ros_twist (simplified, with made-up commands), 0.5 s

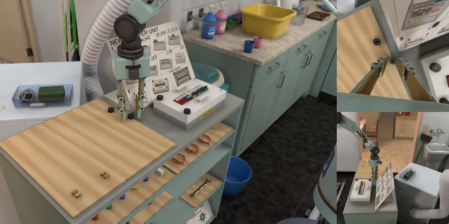R 794 386 869, 1 0 -100, -50 -86 -1, 41. Base. Camera 84 1038 1511, 52 -65 -55, -75 -65 6

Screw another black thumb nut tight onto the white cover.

twist: {linear: {x: 0.001, y: 0.000, z: 0.001}, angular: {x: 0.00, y: 0.01, z: 0.00}}
gripper: {position: 0.013}
cmd_vel: {linear: {x: 0.000, y: 0.000}, angular: {z: 0.000}}
